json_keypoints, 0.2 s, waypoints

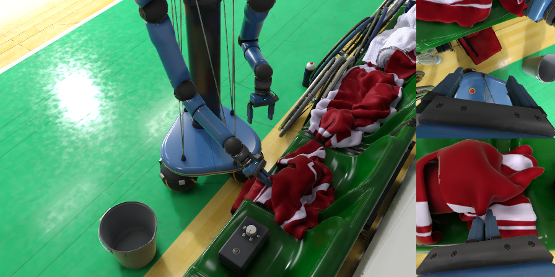R 574 184 575, 52 63 -58, 77 -63 0, 8. L 287 200 669, 31 -7 -95, 22 -97 14, 94. Camera 1536 -186 1997, -66 8 -75, 14 99 -2
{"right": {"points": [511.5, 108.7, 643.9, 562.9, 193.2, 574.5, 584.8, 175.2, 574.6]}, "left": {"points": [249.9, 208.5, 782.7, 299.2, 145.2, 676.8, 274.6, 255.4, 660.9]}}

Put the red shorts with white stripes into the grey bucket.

{"right": {"points": [510.1, 108.9, 683.9, 563.6, 193.7, 616.9, 582.8, 178.2, 617.1]}, "left": {"points": [249.7, 208.5, 782.7, 299.1, 145.2, 676.8, 274.5, 255.3, 660.9]}}
